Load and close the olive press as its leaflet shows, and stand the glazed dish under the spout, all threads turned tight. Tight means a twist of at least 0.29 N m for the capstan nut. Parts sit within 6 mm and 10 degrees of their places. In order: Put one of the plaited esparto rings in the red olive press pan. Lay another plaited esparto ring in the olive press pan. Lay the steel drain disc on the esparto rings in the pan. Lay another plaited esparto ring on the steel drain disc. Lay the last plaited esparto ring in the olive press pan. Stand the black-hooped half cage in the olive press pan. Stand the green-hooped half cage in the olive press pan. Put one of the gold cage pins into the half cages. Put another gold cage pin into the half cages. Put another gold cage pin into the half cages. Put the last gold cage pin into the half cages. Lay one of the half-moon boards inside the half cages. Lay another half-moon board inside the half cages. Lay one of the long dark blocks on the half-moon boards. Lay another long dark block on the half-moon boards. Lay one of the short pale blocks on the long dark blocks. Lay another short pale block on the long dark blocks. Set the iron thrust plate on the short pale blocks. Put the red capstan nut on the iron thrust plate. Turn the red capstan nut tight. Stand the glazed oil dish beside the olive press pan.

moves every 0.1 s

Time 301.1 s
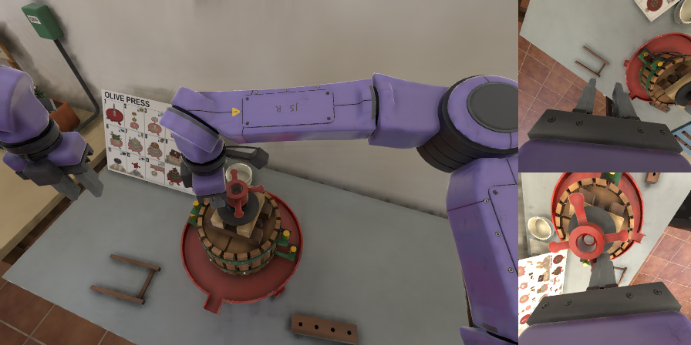C552 R476610319501600500516499401000e559547304 L416599317500600500599500516032e366571256 E500552

R504501551
R524501547
R543501531
R552501511
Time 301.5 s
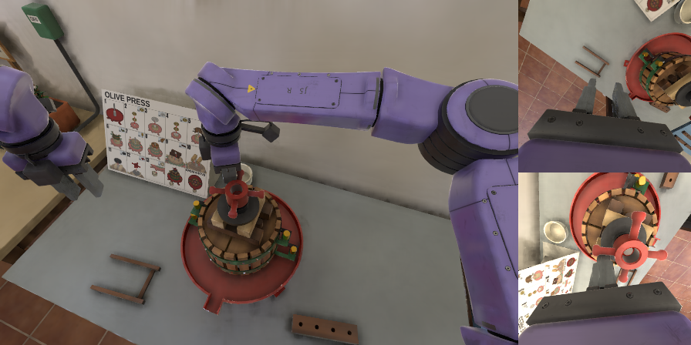C552 R485610333500600500516500401000e561548304 L416599317500600500599500516032e366571255 E500552

R551501487
R541501467
R520500452
R500500448e509493495
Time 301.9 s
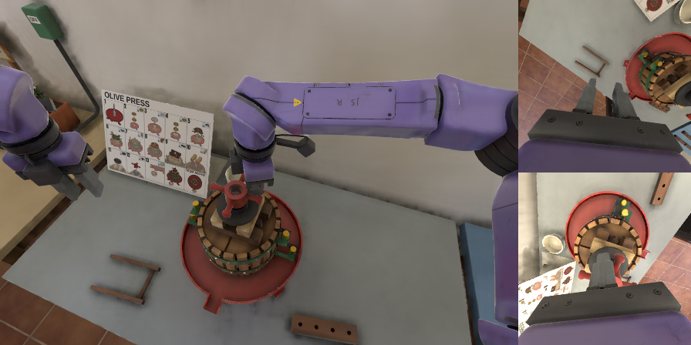C552 R497611322500600501515501401000e577547301 L416599317500600500599500516032e365571255 E500552

R476500454
R459501467
R449501489
R449501510
